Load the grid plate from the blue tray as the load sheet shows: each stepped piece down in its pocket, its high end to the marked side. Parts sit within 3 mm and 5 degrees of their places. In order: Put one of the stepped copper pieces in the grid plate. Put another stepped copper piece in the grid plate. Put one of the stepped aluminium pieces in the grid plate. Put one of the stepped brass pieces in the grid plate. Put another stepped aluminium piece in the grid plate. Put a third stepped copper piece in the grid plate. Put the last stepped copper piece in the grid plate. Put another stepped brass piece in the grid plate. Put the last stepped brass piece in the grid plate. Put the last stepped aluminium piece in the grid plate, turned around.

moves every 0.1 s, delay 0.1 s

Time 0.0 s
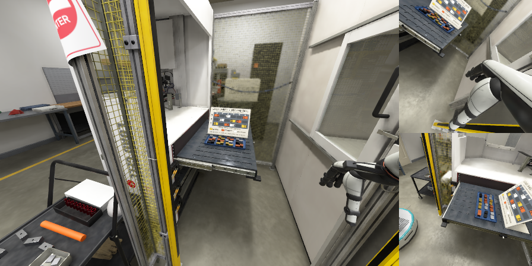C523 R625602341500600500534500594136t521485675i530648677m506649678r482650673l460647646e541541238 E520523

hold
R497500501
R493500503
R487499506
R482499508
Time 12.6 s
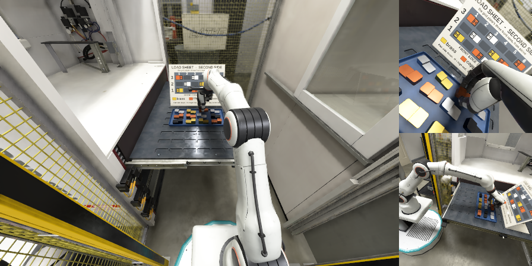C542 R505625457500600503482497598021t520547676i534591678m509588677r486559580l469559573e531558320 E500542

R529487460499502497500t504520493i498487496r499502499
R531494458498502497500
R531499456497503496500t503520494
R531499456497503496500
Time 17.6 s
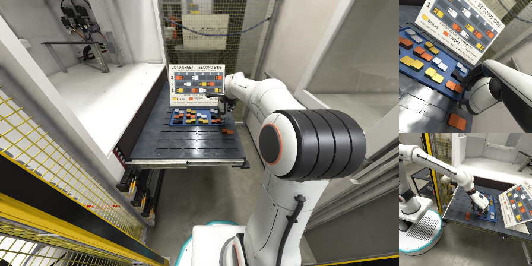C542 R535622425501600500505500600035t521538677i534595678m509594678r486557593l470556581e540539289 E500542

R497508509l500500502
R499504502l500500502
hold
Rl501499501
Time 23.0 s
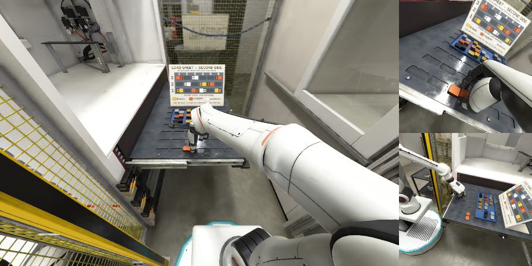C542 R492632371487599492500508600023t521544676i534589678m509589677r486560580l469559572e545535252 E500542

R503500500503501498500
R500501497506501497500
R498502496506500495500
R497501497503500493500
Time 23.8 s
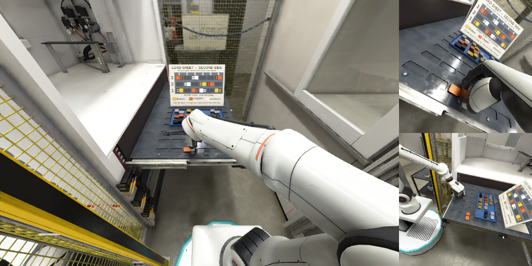C542 R492634370496600499501501600023t521544676i534589678m508589677r486561579l469559572e546535251 E500542

hold
Rt502519494i498489496m500491497
Rt501507498i499496499m500497499
Rt500499500i500501500m500501500
Rt500499500
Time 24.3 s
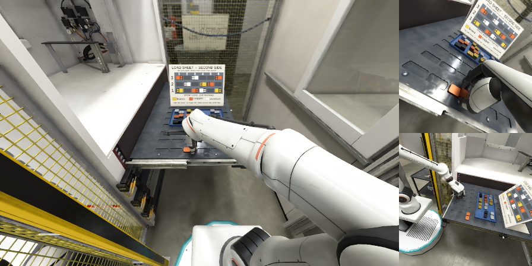C542 R492634370496600499500501600025t521543676i534589678m509590677r486561579l469559572e546535251 E500542

Rt500499500i500502500m500502500
Rt500499500i500502500m500502500
R501495499t500498500i500503500m500503500
R501491500t500498500
R500484501i500502500m500501500r500498503l501498503
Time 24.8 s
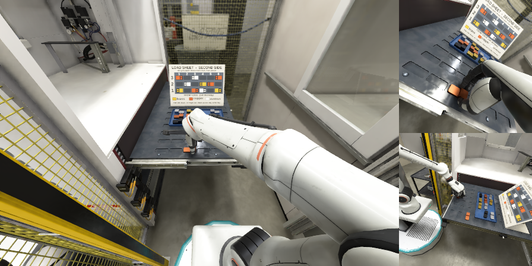C542 R492632370496600499500501600031t521541676i534593678m509593677r486561579l469559572e546535251 E500542

R501479504500500499500r500499505l500498505
R502475518t501499500r501496507l501496506
R504478533r501498508l500498507
R506487544500501499500m500501500r500500506l501500505
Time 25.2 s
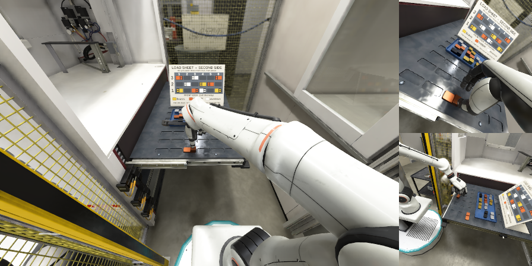C542 R492624376496600499500501600033t521539676i534594678m509594678r486558586l469556578e546535252 E500542

R507494549r499500506l501500505
R507498551r499500503
R507499552502501500500r500500503
R507499552503501499500r500500502l500500501
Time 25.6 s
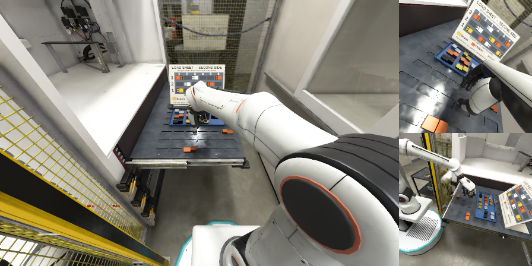C542 R495621397497600498501502600034t521539676i534594678m509595678r486557592l470555583e538534267 E500542

R507499552
R506499551
R507499552502501499500
R507500551
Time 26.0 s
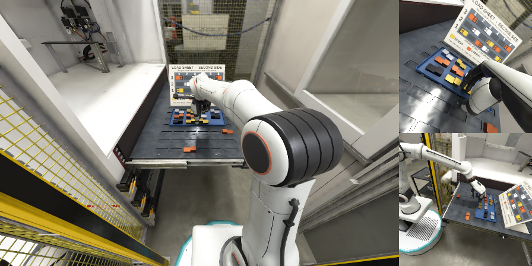C542 R497621420499600499502501600034t522539676i534594678m509595678r486557594l469555584e533538286 E500542

R507500550503501500500
R506503544503501500500
R505506537
R503508523
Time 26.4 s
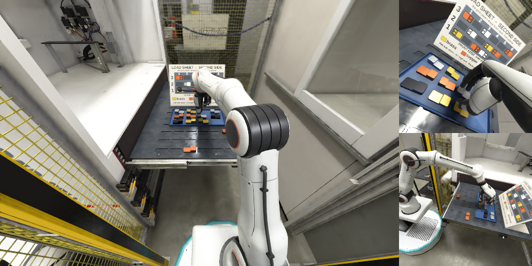C542 R500623440500600500503500600034t522539676i534594678m509595678r486557594l469555584e529546304 E500542

R502509511
R501505503
hold
hold
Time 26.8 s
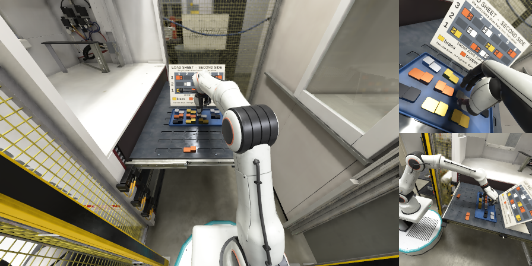C542 R501626445500600501503499600034t522539676i534594678m509595678r486557594l469555584e529550310 E500542

hold
hold
R500504499
R500509499
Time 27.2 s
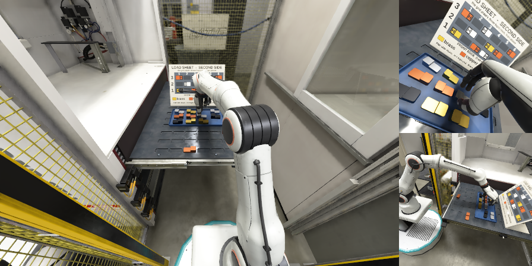C542 R500626445500600502503498600034t522539676i534594678m509595678r486557594l469555584e529550310 E500542

R501511499
R501509499
R501506499
R501503499
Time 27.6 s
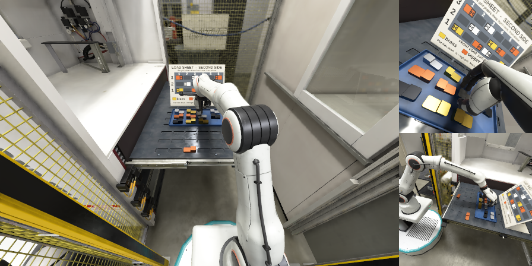C542 R500631445500600501503499600034t522539676i534594678m509595678r486557594l469555584e528550310 E500542

R501501499
hold
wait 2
Rt500504500i500494499m500496500
R500500499i500494499
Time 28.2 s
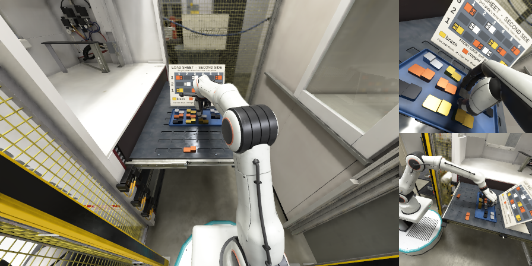C542 R500632445500600501503499600034t522539676i534594678m509595678r486557594l469555584e528550311 E500542

Ri500495500m500496500
Rt500499500i500501500m500496500
Ri500501500m500499500
Rt501510498i499495499m500496499r500500498l501500499
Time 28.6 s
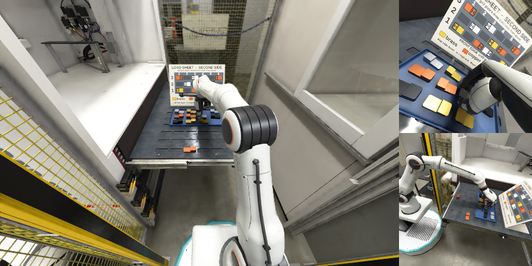C542 R500632445500600502503498600027t521541676i534590678m509591678r486557594l469555584e528550311 E500542

Rt502522494i498490497m500492496r500500496l501501496
Rt503529491i498486496m500487495r500500496
Rt502527491m499487495r500500496l501501496
R501498500t502527491i498486496m499487495r500500496l501501497
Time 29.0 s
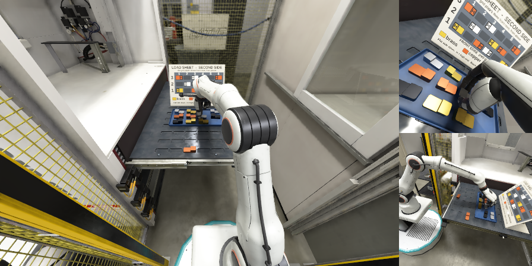C542 R500632445500600501503499600024t522544676i533589678m509589677r486557590l470556581e528550311 E500542

R501494500r500501496l501501497
R501488499r500501496l500501497
R500480496500499499500r500501496l500501497
R497475492499499498500
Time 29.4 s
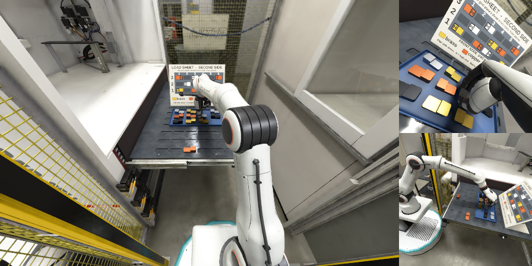C542 R500630445499600501503499600023t521544676i533589678m509589677r486558586l470557577e528550310 E500542

R490475479498499497500r500501496l500501497
R484481464498499497500
R479488453498499496500
R477496449497499496500r499502498l500501499
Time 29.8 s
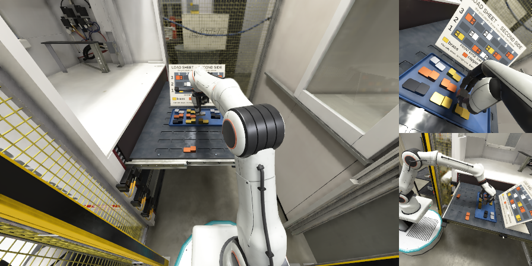C542 R496621436503600500502500600023t521544676i533589678m509589677r486559581l469559574e528546303 E500542

R476501449497499496500
R478505451497499497500
R482514458496499497500
R487522468
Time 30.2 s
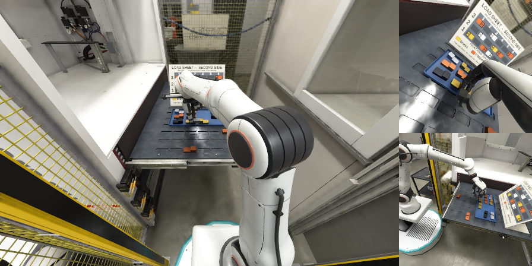C542 R487621415508600498500502600023t521544676i533589678m509589677r486560580l469560573e528540289 E500542

R492522482
R497516492
R500509498
hold
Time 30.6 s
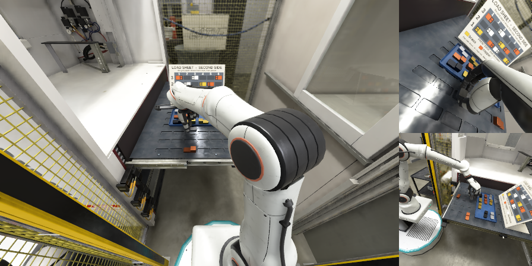C542 R483629406510599495500505600023t521544676i533589678m509589677r486560580l469560573e528539286 E500542

hold
hold
R502502499500499501500
R502505500501499503500
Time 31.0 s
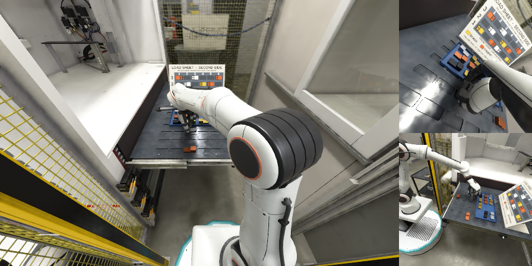C542 R483630406510599495500505600023t521544676i533589678m509589677r486560580l469560573e528539286 E500542

R502506499
R501504499
R499502501
R498501502
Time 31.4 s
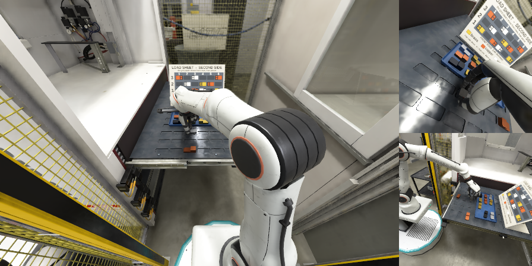C542 R483633406508600496499504600023t521544676i533589678m509589677r486560580l469560573e528539286 E500542

R499501500503499502500
R501501497506499504500
R504501496506500506500
R505502497503500507500
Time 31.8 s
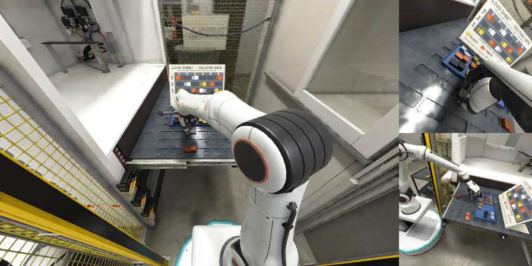C542 R482634406504600501498499600023t521544676i533588678m509588677r486560580l469560573e529538285 E500542

R504501499501500505500
R502500499
hold
hold
Rt501514496i499493498m500494498
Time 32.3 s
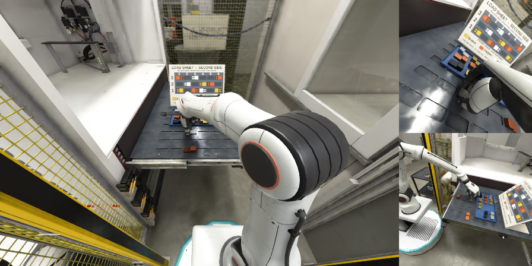C542 R483634406498600502498498600025t521543676i533589678m509589678r486560580l469560573e531537282 E500542

Rt500499500i500499500m500499500
Ri500501500m500501500
Rt500499500i500502500m500502500
Rt500499500i500502500m500502500
R501499499t500498500i500503500m500503500
R501495499t500497500
R501491500t500497500
R501483501t500499500i500501500m500501500r500498503l500499502
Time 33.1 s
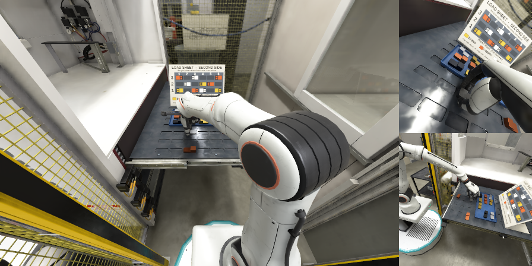C542 R483634406498600502499498600031t521540676i533593678m509593678r486560580l469560573e531537282 E500542

R501477504i500501500r500499505l501497507
R500474516m500501500r500499505l500498505
R500476531500501500500i500501500r500498509l501498507
R500485542500502500500r500498507l500500504
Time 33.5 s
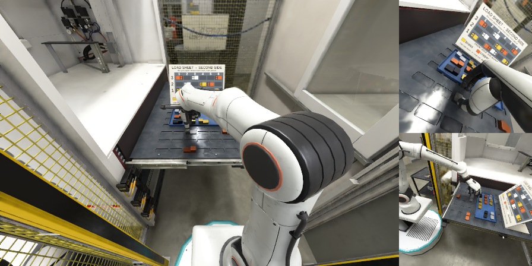C542 R483625410498600503498497600033t521539676i533594678m509594678r486559585l469557578e531537282 E500542

R499493549500503499500r500499507l501500502
R499498552501503499500l501500502
R500499551502503500500
R500499552502503500500
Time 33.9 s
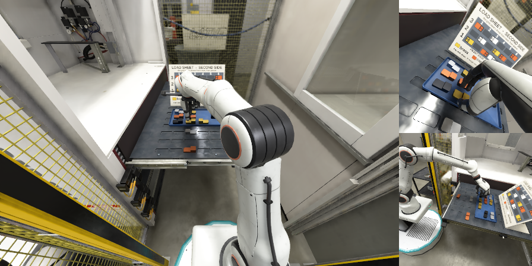C542 R482621430500600501502499600034t521539676i533594678m509594678r486557593l469557582e525544299 E500542

R499499550502503500500l500499502
R499502544502503500500
R500505537502502500500l501499501
R500508524
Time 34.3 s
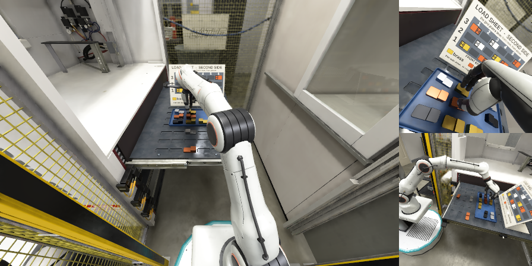C542 R482622451500600501506499600034t521539676i533594678m509594678r486557594l469556584e520559318 E500542

R501508512
R501504504
R501500500502501500500
hold
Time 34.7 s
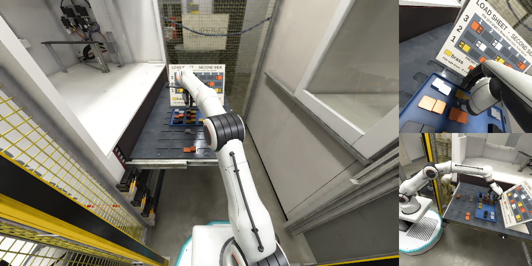C542 R482626458500600502507498600034t521539676i533594678m509594678r486557594l470555584e518565324 E500542

hold
R500504499
R500509500
R500511500
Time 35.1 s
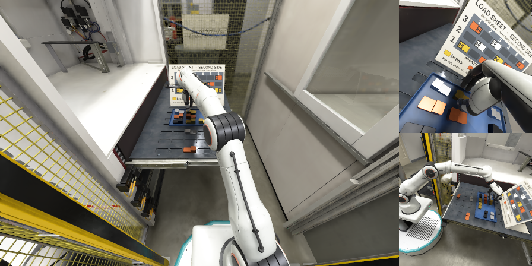C542 R482626458500600503508497600034t521539676i533594678m509594678r486557594l470555584e518565324 E500542

R501509499
R501506499
R501503499
R501501499
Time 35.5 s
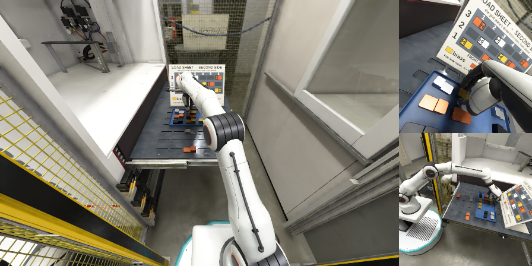C542 R482631458500600503508497600034t521539676i533594678m509594678r486557594l470555584e518565324 E500542

hold
hold
R501499499t500504500i500495500m500495500
R501500499
Ri500495500m500495500
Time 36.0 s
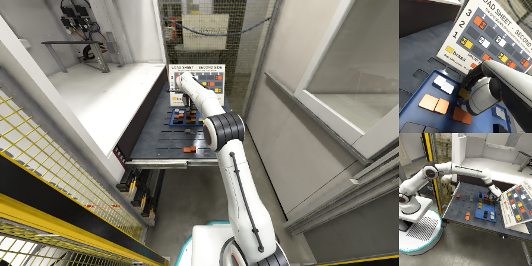C542 R482631458500600503508497600032t521540676i533593678m509593678r486557594l470555584e518565324 E500542

Rt500503501i500501500m500501500
Rt500504499i500497499m500497499
Rt501515496i499491498m500492497r500501496l500501497
Rt502525491i498485495m499486494r500500496l501500496
Rt503527490i498485495m499486494r500500496l501501496
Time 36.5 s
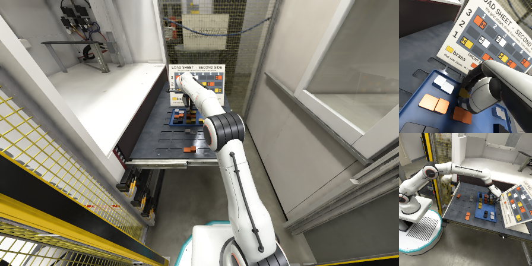C542 R482632458500600503508497600024t521544676i534589678m509590678r486558592l470556583e518565324 E500542

Rt503528490i498485495m499485494r500500496l501501496
R500497499t503528491r500500496
R500493499r500501496l500501497
R501488499r500501496l500501497
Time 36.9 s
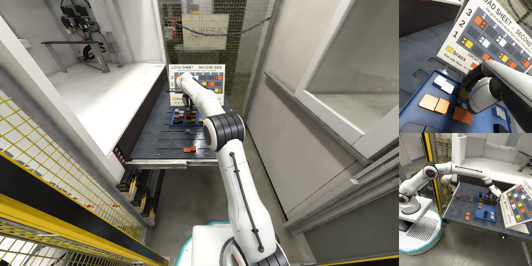C542 R481632458500600503508497600023t521544676i534588678m509589677r486557587l470557578e518565324 E500542

R500480497500499500500
R498475493m499486495r500501496l500501497
R493475480499499499500
R487479466499499498500
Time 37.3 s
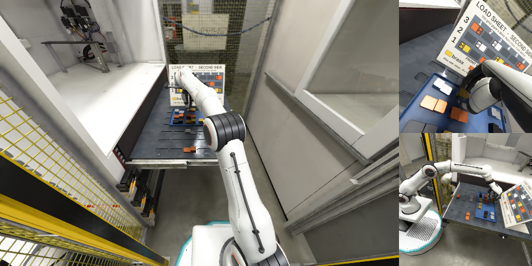C542 R481624456500600503507497600023t521544676i534588678m509589678r486558582l469558574e518564323 E500542

R482486456499499498500t503526491i498486496m500487494r499502498l500501498
R482494452499499498500
R481498450498499498500t503525492i498487497
R481498450498499498500m499488495r500501499
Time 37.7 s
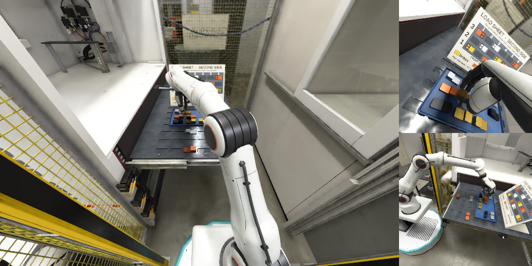C542 R473620438503600503505497600023t521544676i534588678m509589678r486560580l469560572e518552310 E500542

R480498451498498497500t502524492i498488496r500501499
R480499451497498497500t502523493m499489495
R480499451497499498500t502522493i498489496
R480499450497499498500t502521494m500489496
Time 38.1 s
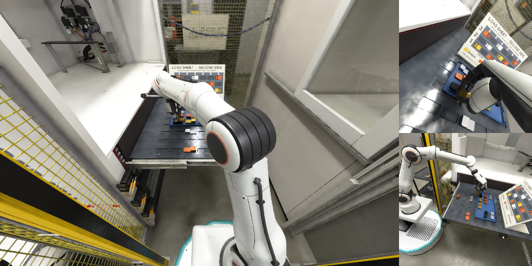C542 R464620417506600501503499600023t522544676i534588678m509589678r486561579l469560572e519544296 E500542

R481498451497498497500t502522494
R481498450t502523493
R480499451497499498500
R480499450497499498500t502522493
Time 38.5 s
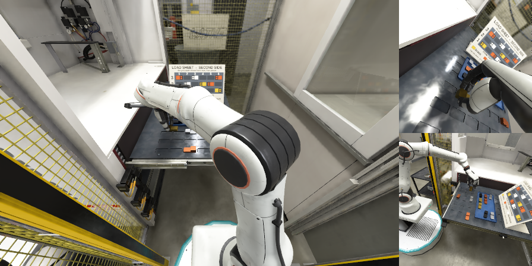C542 R456620395509600499501501600024t521543676i534588678m510589678r486561579l469560572e521540285 E500542

R480502451498499498500
R482504453498499498500
R485513462
R489520473498499499500t502521494i498490497m499490496
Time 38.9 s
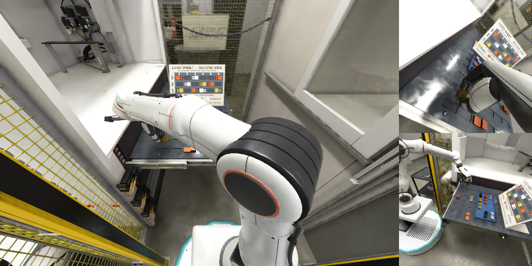C542 R448621375512599498500502600024t522543676i534588678m510589678r486561579l469560572e523537277 E500542

R494520485
R499514494
R501507498
R501502499499500500500
